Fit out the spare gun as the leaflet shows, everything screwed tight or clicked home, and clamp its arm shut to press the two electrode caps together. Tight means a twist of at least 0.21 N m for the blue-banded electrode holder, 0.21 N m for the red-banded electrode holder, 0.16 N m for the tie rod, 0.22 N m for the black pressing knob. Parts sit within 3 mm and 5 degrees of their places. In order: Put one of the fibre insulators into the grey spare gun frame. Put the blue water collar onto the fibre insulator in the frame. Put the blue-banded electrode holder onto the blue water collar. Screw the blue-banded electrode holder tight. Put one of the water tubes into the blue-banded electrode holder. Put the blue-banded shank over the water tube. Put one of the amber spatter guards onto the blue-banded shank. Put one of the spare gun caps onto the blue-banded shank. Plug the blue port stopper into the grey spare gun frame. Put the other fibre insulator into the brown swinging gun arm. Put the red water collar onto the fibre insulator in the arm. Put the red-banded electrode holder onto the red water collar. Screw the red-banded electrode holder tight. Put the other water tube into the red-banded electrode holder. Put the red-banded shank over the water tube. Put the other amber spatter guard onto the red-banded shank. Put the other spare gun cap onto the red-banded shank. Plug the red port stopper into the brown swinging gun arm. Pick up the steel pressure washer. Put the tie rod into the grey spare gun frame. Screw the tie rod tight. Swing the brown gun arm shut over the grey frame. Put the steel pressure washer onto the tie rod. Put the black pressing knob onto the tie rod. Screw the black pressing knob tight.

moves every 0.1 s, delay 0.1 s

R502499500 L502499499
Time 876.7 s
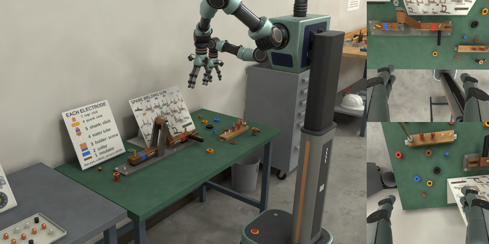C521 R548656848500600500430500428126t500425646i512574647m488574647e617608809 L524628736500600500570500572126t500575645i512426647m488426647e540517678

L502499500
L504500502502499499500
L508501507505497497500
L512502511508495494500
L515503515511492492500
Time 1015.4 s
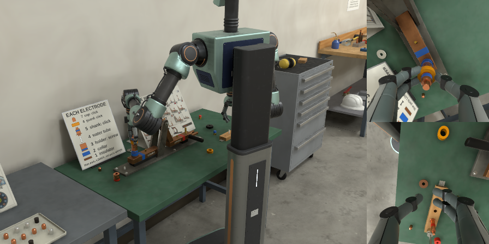C521 R569695773500600500411500545019t500482646i512518647m488517647e609656708 L438695703501600501532501405025t500520644i512480646m488478646e463640628

L501510500
L501510500500500499500
hold
L501504499
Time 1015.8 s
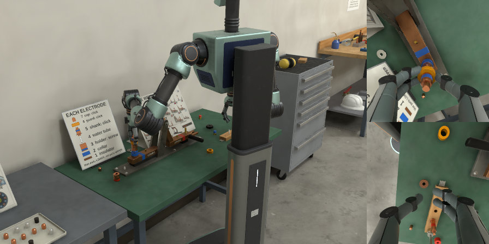C521 R569695773500600500411500545019t500482646i512518647m488517647e609656708 L438695703501600502531501405024t500521644i512480645m488479645e463640628

L501499499
L501496499
L501495500
L501494500
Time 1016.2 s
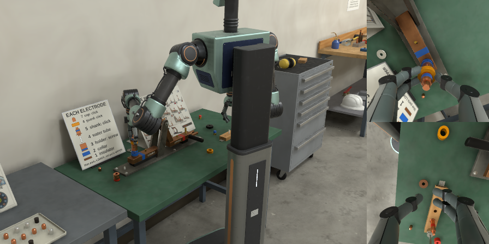C521 R569695773500600499411500545019t500482646i512518647m488517647e609656708 L438695703502600501532501405025t500521644i512480646m488479646e462639627

hold
L501495500
hold
Lt500476490i500518494m500519494
Lt500492497i500506498m500506498
Lt500501500i500499500m500499500
Lt500502500i500498500m500498500
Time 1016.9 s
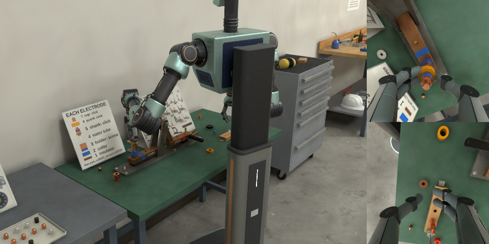C521 R569695773500600500411500545019t500482646i512518647m488517647e609656708 L438694703502600501532501405027t500522645i512479646m488477646e462639627

Lt500503500i500497500m500497500
Lt500503500i500496500m500496500
Lt500509500i500491500m500492500
hold
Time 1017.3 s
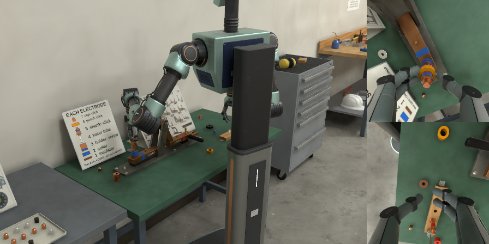C521 R569695773500600500411500545019t500482646i512518647m488517647e609656708 L438693703501600501531501405036t500527645i512474646m488473646e462639627

hold
Li500497500
L500498499m500499500
L494493497i500499500m500499500
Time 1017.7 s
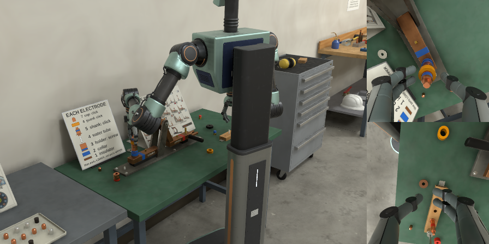C521 R569695773500600500411500545019t500482646i512518647m488517647e609656708 L438693703502600501532501405048t500533645i512468647m488468646e462638627

L484491495
L472502492
L462516489
L457524488
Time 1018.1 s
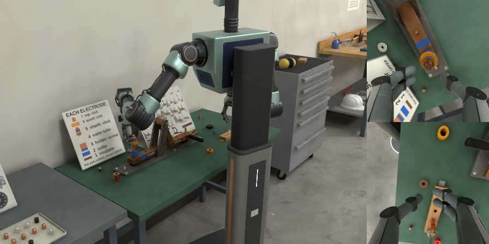C521 R569695773500600500411500545019t500482646i512518647m488517647e609656708 L426695700502600501532501405049t500533645i512468647m488468646e454632626

L457525487499500501500
L458525488
L458525488
L457525488
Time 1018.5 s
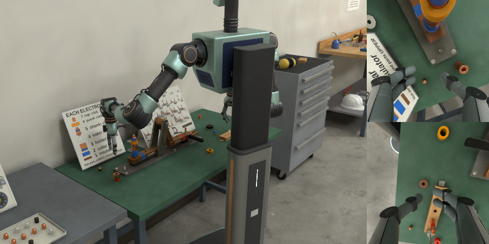C521 R569695773500600500411500545019t500482646i512518647m488517647e609656708 L407706695502600500532500405049t500533645i512468647m488468646e452634632

L460524489
L470523491500500502500
L483520494
L494511498
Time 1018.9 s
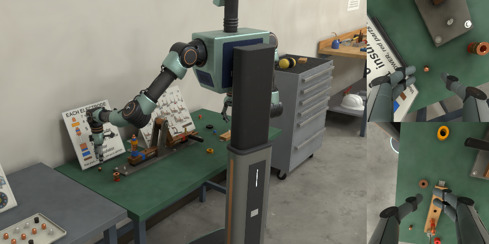C521 R568695773500600500411500545019t500482646i512518647m488517647e609656708 L394716692501600500532500405049t500533645i512468647m488468646e451637640

hold
L501499500
hold
L501500500t500496500i500504500m500504500
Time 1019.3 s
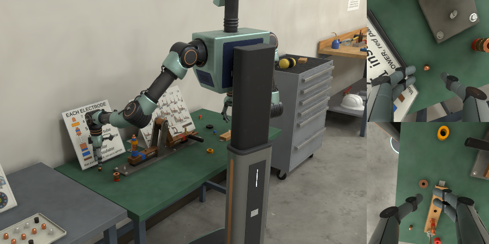C521 R569695773500600500411500545019t500482646i512518647m488517647e609656708 L393717692500600500532500405049t500533645i512468647m488468646e451637641

L501507500i500505500m500505500
L502514500t500496500
L502516500t500496500i500505500m500505500
L501514499t500496500i500504500m500504500
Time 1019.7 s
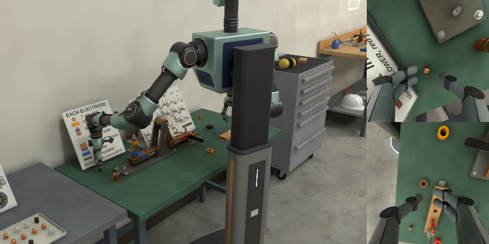C521 R569695773500600500411500545019t500482646i512518647m488517647e609656708 L394723692500600500532500405040t500529645i512473646m488473646e452639644

L502511499t500498500i500502500m500502500
L502508500t500488497i500510498m500509498
L501504500t500496499i500503499m500503499
Lt500487496i500510497m500510497
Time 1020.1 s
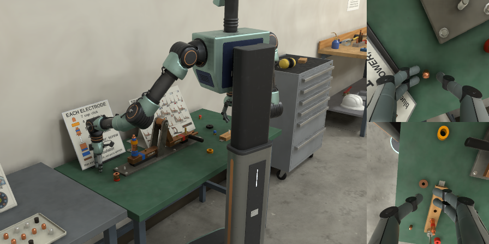C521 R569695773500600500411500545019t500482646i512518647m488517647e609656708 L394727692500600500532500405024t500521644i512480645m488479645e453641646

Lt500504502i500496501m500497501
Lt500505502
Lt500502503i500500502m500499502
Lt500497501m500503501
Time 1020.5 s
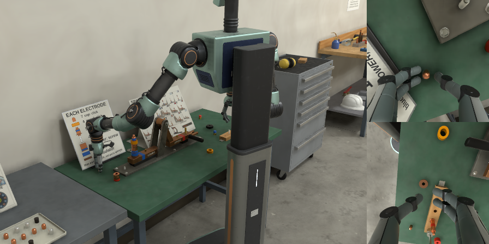C521 R569695773500600500411500545019t500482646i512518647m488517647e609656708 L394727692500600500532500405029t500523645i512477646m488478646e453641647

hold
Lt500495500i500505500m500505500
Lt500495500i500505500m500505500
Lt500495500i500505500m500505500
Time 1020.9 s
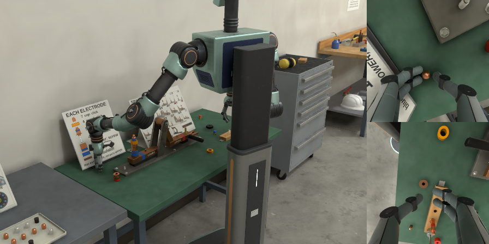C521 R569695773500600500411500545019t500482646i512518647m488517647e609656708 L394727692500600500532500405017t500517646i512483647m488483647e453641647

Lt500495500i500505500m500505500
Lt500495500i500505500m500505500
Lt500495500i500505500m500505500
Lt500500499i500503500m500501500
Lt500497498i500502499m500502499
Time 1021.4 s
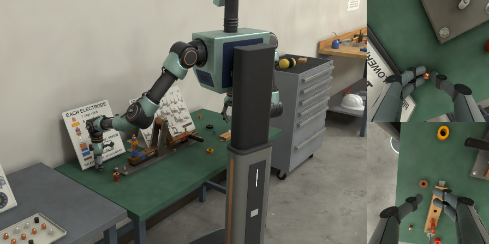C521 R569695773500600500411500545019t500482646i512518647m488517647e609656708 L394727692500600500532500405007t500512646i512488647m488488647e453641646

Lt500493497i500504498m500505498
L501498500
L502491500i500504498
L503483500i500505498m500505498
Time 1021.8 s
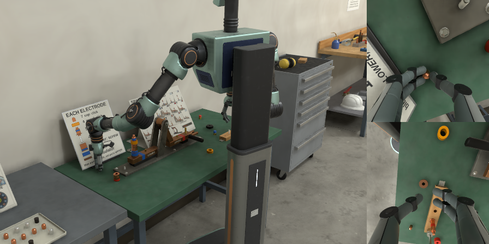C521 R569695773500600500411500545019t500482646i512518647m488517647e609656708 L394726692500600500532500405006t500511645i512488647m488488647e453640646

L506478501
L511474502
L522468505
L531462508
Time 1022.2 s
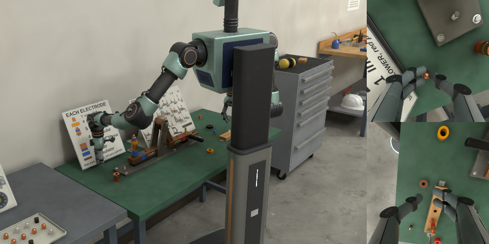C521 R569695773500600500411500545019t500482646i512518647m488517647e609656708 L397717692500600500532500405006t500511645i512489647m488488646e453637638

L536460509
L537460509
L537460509
L537459509
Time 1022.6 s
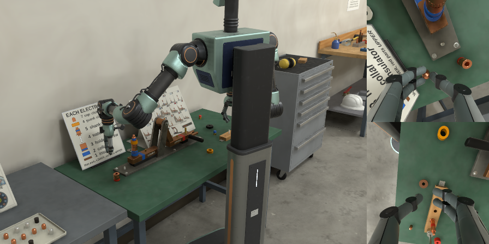C521 R569695773500600500411500545019t500482646i512518647m488517647e609656708 L412701696499600500531500405006t500511645i512489647m488488646e451630627

L536460509
L536460509
L537460510
L536462509
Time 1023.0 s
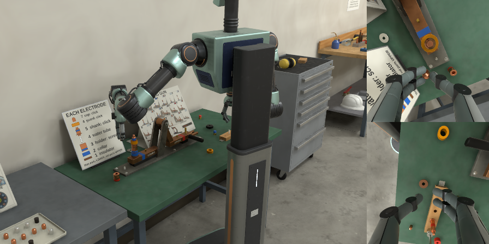C521 R569695773500600500411500545019t500482646i512518647m488517647e609656708 L427684700499600500531500405006t500511645i512489647m488488646e447622623

L529473508
L520488505
L511496503
hold
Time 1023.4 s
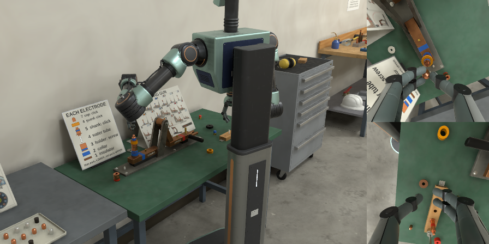C521 R569695773500600500411500545019t500482646i512518647m488517647e609656708 L437675703500600500532500405006t500511645i512489647m488488646e448624624

hold
hold
L502508499500500499500
L502516499500500498500
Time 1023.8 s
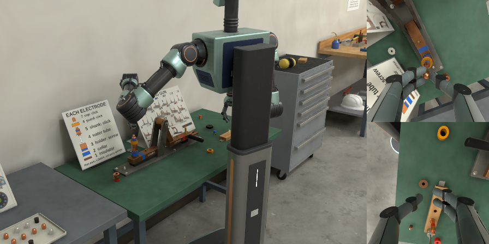C521 R569695773500600500411500545019t500482646i512518647m488517647e609656708 L437675703500600500532500405006t500511645i512489647m488488646e449625625

L502516500500500498500
L502512500
L501508500
L501506499
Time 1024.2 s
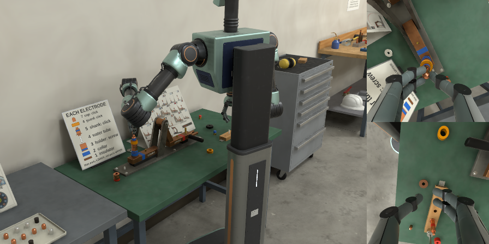C521 R569695773500600500411500545019t500482646i512518647m488517647e609656708 L438682703503600500532499405006t500511645i512489647m488488646e453631626

L501503499
L502501500
hold
hold
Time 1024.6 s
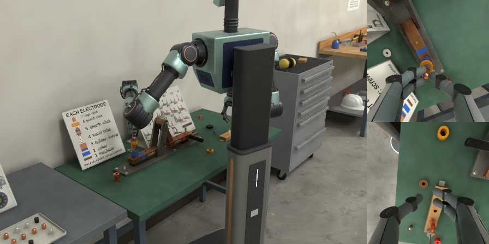C521 R569695773500600500411500545019t500482646i512518647m488517647e609656708 L438683703503600500532499405006t500511645i512489647m488488646e454632626

Lt500492497i500507498m500506498
L501499499t500486494i500511496m500511496
L501502499t500482491i500515494m500514494
L501506500i500515493
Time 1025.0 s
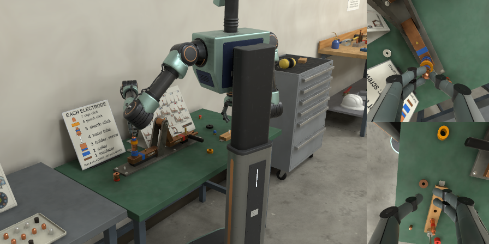C521 R569695773500600500411500545019t500482646i512518647m488517647e609656708 L438684703502600500532499405004t500510645i512489647m488489646e454632626

L501507500t500482491i500515493m500514494
L501507499
L501510499
L501511500
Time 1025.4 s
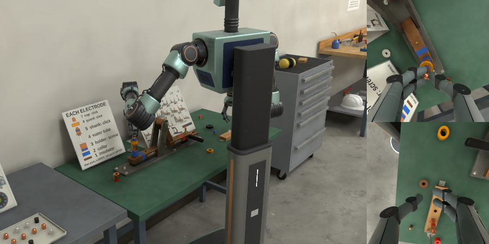C521 R569695773500600500411500545019t500482646i512518647m488517647e609656708 L438685703502600500531500405003t500510645i512490646m488490646e456634626

hold
hold
L501503499
L501498499
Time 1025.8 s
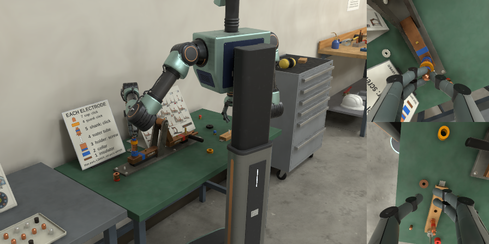C521 R569695773500600500411500545019t500482646i512518647m488517647e609656708 L438686703501600501531500405002t500510645i512491645m488491645e456634626

L501496499
L501494499
hold
L501495500
